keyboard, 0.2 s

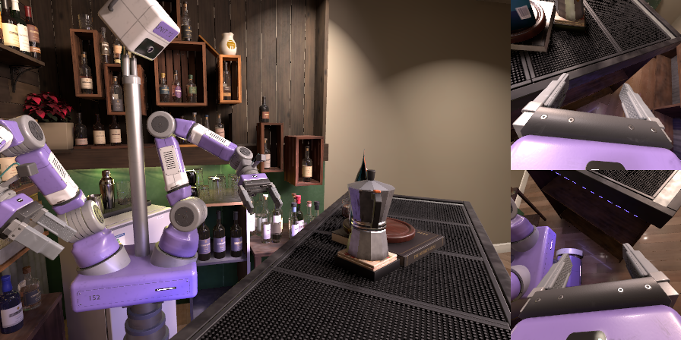R -398 232 591, 71 68 22, 32 -3 -95, 94. L 29 252 934, 37 59 -72, -89 -1 -46, 94. Camera 360, 0 15 99, 100 1 0

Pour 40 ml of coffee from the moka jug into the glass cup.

R> f15 L> f15
